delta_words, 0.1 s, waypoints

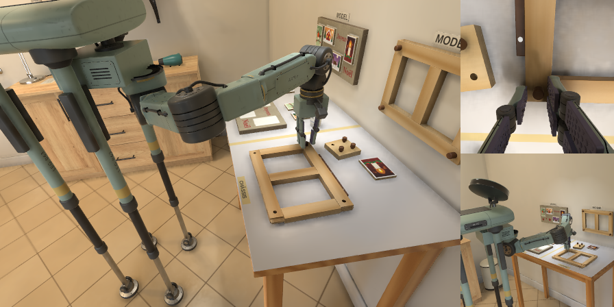R 201 437 659, 0 100 0, -99 0 -13, 24. Base. Camera 478, -6 58 81, 99 10 0

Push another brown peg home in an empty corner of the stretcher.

R right 10 up 16 tipaway 0 B500500500
